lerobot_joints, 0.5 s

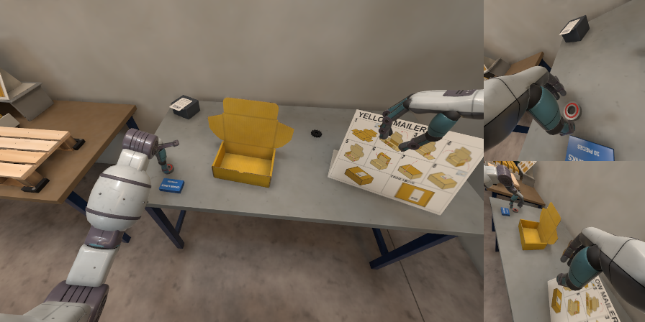R joints 47 92 -29 123 101 -46 -11, 554 -377 1155, 10 9 -99, 76 64 14, 30, tips 21 33 153, 30 83 154, 6 83 155. L joints 28 24 -4 107 5 -86 35, 681 379 855, 0 -1 -100, -88 -48 1, 70, tips 21 -13 153, 30 -103 154, 5 -103 154. Torso joints 525. Base. Head 3 49. Camera 159 5 1497, 65 4 -76, 6 -100 0
{"right_j1.pos": 47.2, "right_j2.pos": 92.2, "right_j3.pos": -29.2, "right_j4.pos": 123.0, "right_j5.pos": 100.9, "right_j6.pos": -46.3, "right_j7.pos": -11.1, "right_grip.pos": 25, "right_thumb_x.pos": 21.1, "right_thumb_y.pos": 32.6, "right_thumb_z.pos": 153.1, "right_index_x.pos": 29.6, "right_index_y.pos": 83.2, "right_index_z.pos": 154.5, "right_middle_x.pos": 5.5, "right_middle_y.pos": 83.0, "right_middle_z.pos": 154.5, "left_j1.pos": 28.0, "left_j2.pos": 24.4, "left_j3.pos": -3.5, "left_j4.pos": 106.8, "left_j5.pos": 5.3, "left_j6.pos": -85.9, "left_j7.pos": 35.2, "left_grip.pos": 59, "left_thumb_x.pos": 21.3, "left_thumb_y.pos": -12.6, "left_thumb_z.pos": 153.3, "left_index_x.pos": 29.8, "left_index_y.pos": -102.8, "left_index_z.pos": 154.5, "left_middle_x.pos": 5.4, "left_middle_y.pos": -103.0, "left_middle_z.pos": 154.5, "t1.pos": 525.3, "forward.pos": 0.0, "left.pos": 0.0, "turn_left.pos": 0.0, "pan.pos": 3.5, "tilt.pos": 49.2}

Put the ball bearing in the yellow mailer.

{"right_j1.pos": 47.2, "right_j2.pos": 92.2, "right_j3.pos": -29.2, "right_j4.pos": 123.0, "right_j5.pos": 101.0, "right_j6.pos": -46.3, "right_j7.pos": -11.2, "right_grip.pos": 25, "right_thumb_x.pos": 21.5, "right_thumb_y.pos": 31.9, "right_thumb_z.pos": 153.1, "right_index_x.pos": 29.5, "right_index_y.pos": 82.9, "right_index_z.pos": 155.0, "right_middle_x.pos": 5.5, "right_middle_y.pos": 83.1, "right_middle_z.pos": 154.6, "left_j1.pos": 26.4, "left_j2.pos": 23.9, "left_j3.pos": -4.1, "left_j4.pos": 104.5, "left_j5.pos": 4.2, "left_j6.pos": -81.7, "left_j7.pos": 36.1, "left_grip.pos": 58, "left_thumb_x.pos": 21.4, "left_thumb_y.pos": -13.9, "left_thumb_z.pos": 153.2, "left_index_x.pos": 29.8, "left_index_y.pos": -101.9, "left_index_z.pos": 154.5, "left_middle_x.pos": 5.4, "left_middle_y.pos": -102.1, "left_middle_z.pos": 154.5, "t1.pos": 525.1, "forward.pos": 0.0, "left.pos": 0.0, "turn_left.pos": 0.0, "pan.pos": 3.4, "tilt.pos": 49.2}
